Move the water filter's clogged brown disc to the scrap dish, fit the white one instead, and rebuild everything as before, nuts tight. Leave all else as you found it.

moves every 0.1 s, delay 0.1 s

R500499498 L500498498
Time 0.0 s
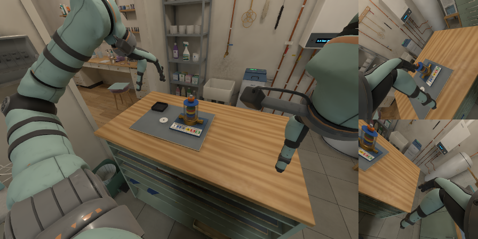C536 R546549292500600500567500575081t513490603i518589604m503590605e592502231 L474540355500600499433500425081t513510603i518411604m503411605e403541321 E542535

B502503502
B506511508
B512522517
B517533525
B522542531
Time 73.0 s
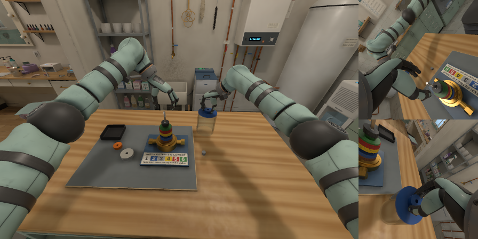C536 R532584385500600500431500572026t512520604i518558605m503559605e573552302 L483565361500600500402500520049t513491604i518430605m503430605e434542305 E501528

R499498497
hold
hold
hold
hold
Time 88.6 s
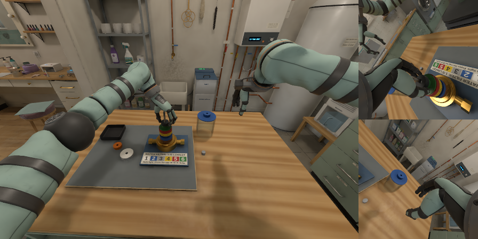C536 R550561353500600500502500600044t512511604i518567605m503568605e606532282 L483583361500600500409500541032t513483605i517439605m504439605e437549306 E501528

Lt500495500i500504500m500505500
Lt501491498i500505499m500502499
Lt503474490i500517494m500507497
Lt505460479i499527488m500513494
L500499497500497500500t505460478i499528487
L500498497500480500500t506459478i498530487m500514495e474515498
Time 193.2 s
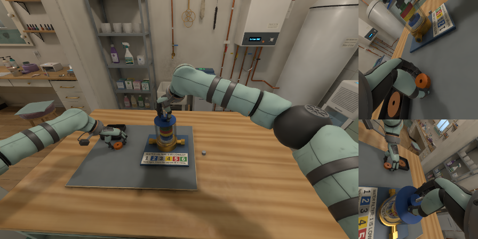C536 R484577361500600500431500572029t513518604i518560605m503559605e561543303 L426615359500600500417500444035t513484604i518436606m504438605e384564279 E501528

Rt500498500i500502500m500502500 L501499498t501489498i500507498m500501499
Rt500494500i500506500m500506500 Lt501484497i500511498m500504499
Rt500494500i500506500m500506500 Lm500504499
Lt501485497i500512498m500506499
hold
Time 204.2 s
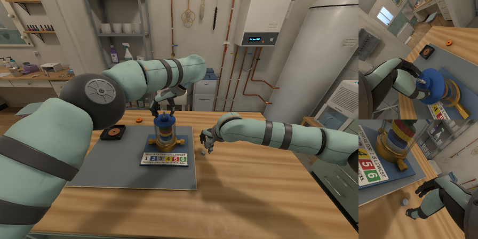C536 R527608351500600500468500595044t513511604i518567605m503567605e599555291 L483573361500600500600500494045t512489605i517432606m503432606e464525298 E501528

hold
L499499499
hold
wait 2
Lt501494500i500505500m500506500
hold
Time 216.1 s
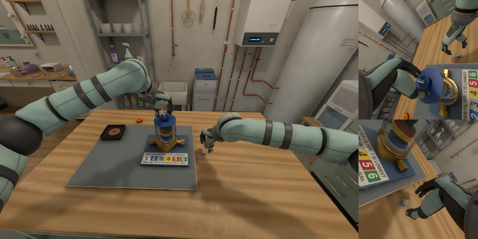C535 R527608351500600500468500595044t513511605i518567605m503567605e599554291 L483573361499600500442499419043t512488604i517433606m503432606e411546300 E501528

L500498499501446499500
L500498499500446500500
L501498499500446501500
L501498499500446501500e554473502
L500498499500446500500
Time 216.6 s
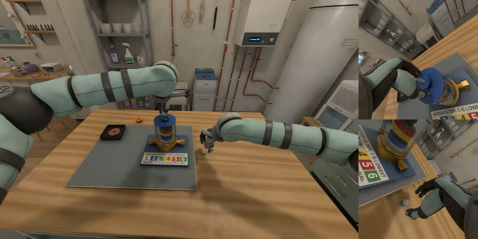C536 R527608351500600500468500595044t513511604i518567605m503567605e599554291 L483574361500600500540500408043t512488604i517433606m503432606e427531302 E501528

L499497499500447500500
L499498498500453501500
L499499498500459501500e554505494
L499499498500466500500
L500497498500481500500
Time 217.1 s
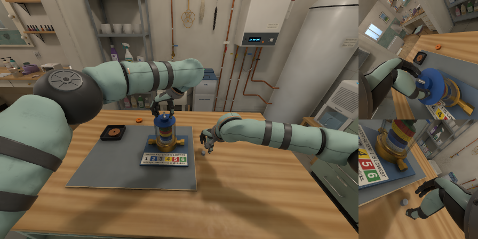C535 R527609351500600500468500595044t513511604i518567605m503567605e598554291 L482574361500600499597500477043t512488604i517433606m503432606e456525300 E501528

hold
hold
L498499498501500500500
hold
Lt500496500i500504500m500504500
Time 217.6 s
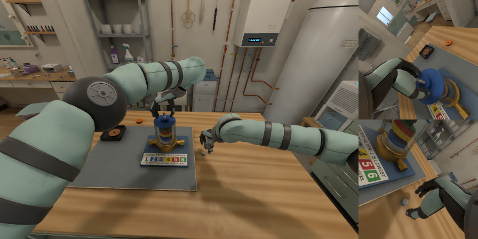C535 R527609351500600500468500595044t513511604i518567605m503567605e598555291 L483574362500600500600500495043t512488604i517433606m503432606e464527298 E501528

Lt500494500i500505500m500505500
Li500505500m500505500
Lt500495500i500505500m500506500
Lt501495499i500505499m500503499
Lt502479494i500515496m500508497
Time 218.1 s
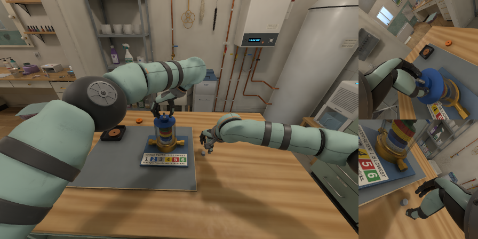C535 R527609351500600500468500595044t513511604i518567605m503567605e598555291 L483574362500600500600500494032t512483605i517439606m503438606e464526298 E501528

L498498498500505500500t500496499i500504499m500502499
L498499498499525500500t501485496i500510498m500506499e474481499
L498499498499545500500t499510503i500493502m500497502
L498498497500555499500
L499496498500557499500t499512503
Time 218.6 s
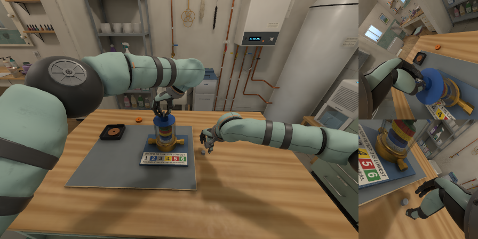C536 R527608351500600500468500595044t513511604i518567605m503567605e598554291 L482573361499600499591501459011t514470602i517449604m503445604e453518297 E501528

L499498498500557499500t500505501
L499498499499557499500
L499499499499557499500
L499499499500557499500
L499499499500557499500
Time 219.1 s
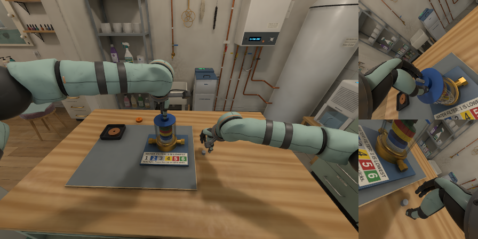C536 R527608351500600500468500595044t513511604i518567605m503567605e599554291 L483573360499600499506500400027t513481605i517442605m503441606e421523298 E501528

L498499499499557500500
L498499500499557500500
L499500500499557499500
L499500500499557499500
L500500500499556499500
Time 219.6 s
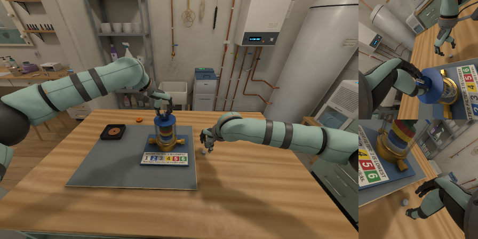C536 R527608351500600500468500595044t513511604i518567605m503567605e599554291 L483573360499600500414499449027t513481605i517441605m503441606e412540299 E501528

L501499499500549499500
L501498498501541500500e553504510
L500498498501535501500
L499501497500523501500
hold
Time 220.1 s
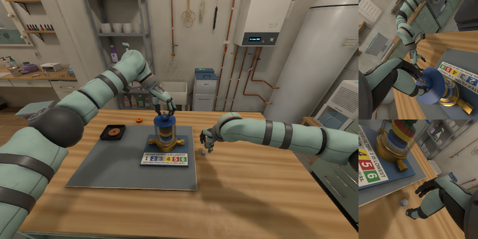C536 R527608351500600500468500595044t513511604i518567605m503567605e599554291 L483573361501600500406501533027t513481605i517441605m503441606e435545305 E501528

hold
hold
hold
L500498497500498501500t500501500i500499500m500499500e503505500
L500498497500495501500t500506500i500493500m500494500e497509500
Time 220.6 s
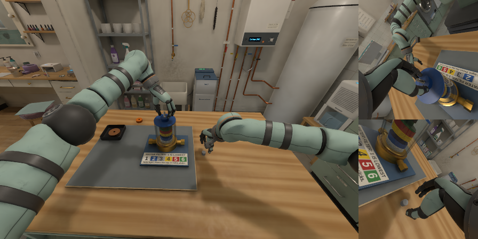C536 R527608351500600500468500595044t513511604i518567605m503567605e599554291 L483574361501600500409501540027t513481605i517441605m503441606e440544305 E501528

L499499497500488500500t500508500i500491500m500492500
L499499497500478499500
L498499498500464500500
L498498498500452500500
L500498498501447499500
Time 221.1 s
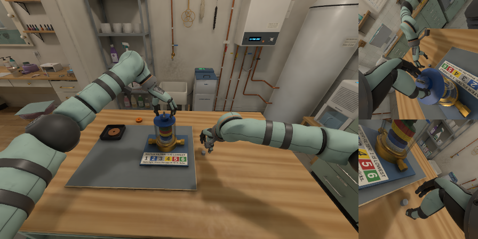C536 R527608351500600500468500595044t513511604i518567605m503567605e599554291 L482573361499600500400499506043t513488605i517433605m503433606e426550304 E501528

L501498498501447499500e470497490
L501499498501447499500
L501498499500447499500
L501498499500446499500
L500498499501446499500
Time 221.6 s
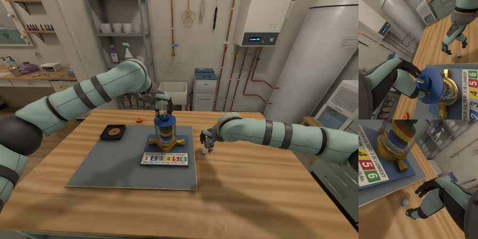C536 R527608351500600500468500595044t513511604i518567605m503567605e599554291 L483573361499600500442499419044t513488605i517432605m503433606e411546300 E501528

L500498499501446499500
L500498499500446500500
L501498499500446500500
L500498499500446501500e553473502
L500498499500446501500
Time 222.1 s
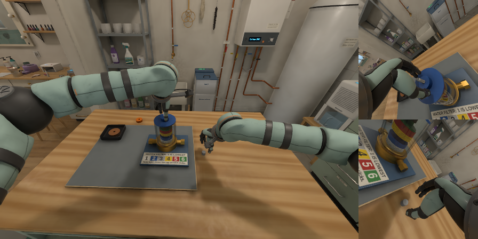C536 R527608351500600500468500595044t513511604i518567605m503567605e599554291 L483574361501600500540500408044t513488605i517432605m503433606e426531302 E501528

L500498499500447501500
L499497498500453500500
Re499501500 L499498497500460500500e553505493
L499499497500466501500
L500497498501481500500
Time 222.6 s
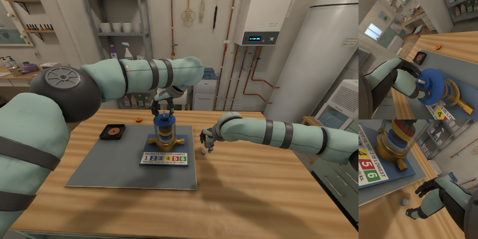C536 R527608351500600500468500595044t513511604i518567605m503567605e599554291 L482573361500600499597500477044t513489605i517432605m503433606e455524299 E501528

hold
hold
L497499498500500500500
hold
hold
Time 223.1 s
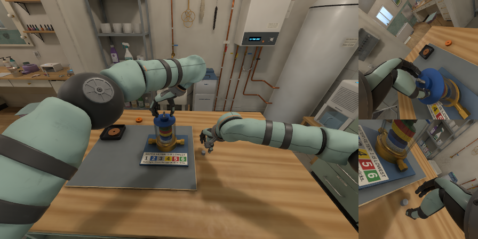C536 R527608351500600500468500595044t513511604i518567605m503567605e599554291 L483573361500600500600500494044t513489605i517432605m503433606e463525298 E501528

Lt500496500i500503500m500504500
Lt500494500i500505500m500506500
Lt500494500
Lt500495500i500505500m500505500
Lt500499500i500501500m500501500
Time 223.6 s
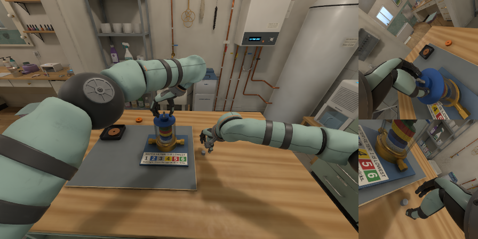C536 R527608351500600500468500595044t513511604i518567605m503567605e599554291 L483573361500600500600500494034t513484605i517436605m503438606e463525298 E501528

Lt501486496i500509498m500506498
L499498498500505500500t500499500i500502500m500501500
L498499499500525500500t501489497i500507499m500504499e477482501
L498499498499545500500t499505501i500498501m500499501
L499498497500554499500
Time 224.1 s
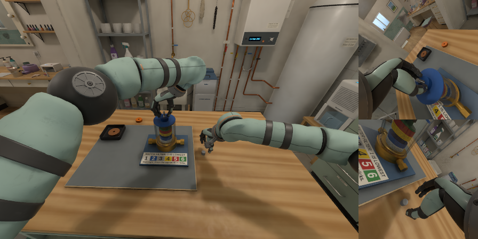C536 R527608351500600500468500595044t513511604i518567605m503567605e598554291 L482574361499600500598501478021t513476604i517443605m503442605e458521298 E501528

L499498498500557499500
L499498499500557499500m500499500
L500498499499557499500
L500499499499557500500
L499499499500557499500
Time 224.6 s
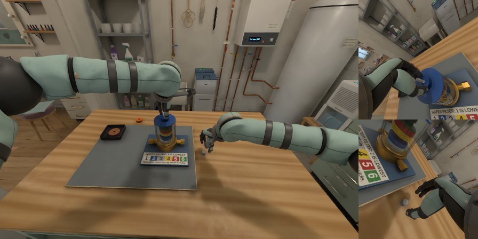C536 R527608351500600500468500595044t513511604i518567605m503567605e599554291 L483573361500600499527500404027t512480604i517441605m503441605e426520298 E501528

L498499498500557499500
L498499499499557500500
L498500500499557500500
L499500500499557499500
L500500500499557499500
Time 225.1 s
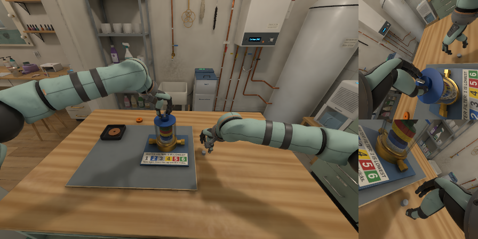C536 R527608351500600500468500595044t513511604i518567605m503567605e599554291 L483573361498600500427499432027t512480604i517441605m503441605e410537298 E501528

L500500499499556499500
L500500498500548499500
L501499498500541500500e554505510
L500498498500536501500
L500500497500523501500
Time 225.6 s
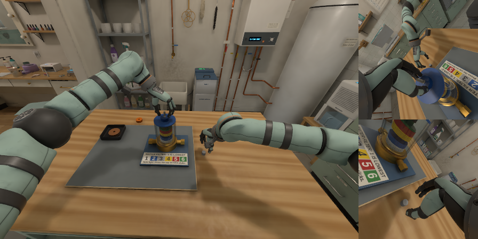C536 R527608351500600500468500595044t513511604i518567605m503567605e599554291 L483573361501600500402501521027t512480604i517441605m503441605e429546305 E501528

hold
L499499497
hold
R499499499t500503500i500498500m500498500 L498499497500500501500t500502500i500498500m500498500
R496507498t500505500i500495500m500496500 L499499497500498501500t500508500i500492500m500492500e503504500
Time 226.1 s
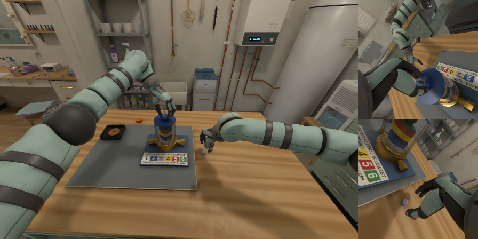C536 R527608351500600500468500595044t513511604i518567605m503567605e599554291 L483573361501600500408501540027t512480604i517441605m503441605e440544305 E501528

R493517497t500505500m500496500 L500499497500495500500t500508500i500492500m500492500e497509502
R494521498t500505500i500495500m500496500 L500499497500489500500e484513500
R497520499t500503500i500498500m500500501 L499499498500480500500
R499511499t500508499i499495499m500498500 L498498498501466500500
R499502498t500501500i500499500m501500500 L499498498501453500500
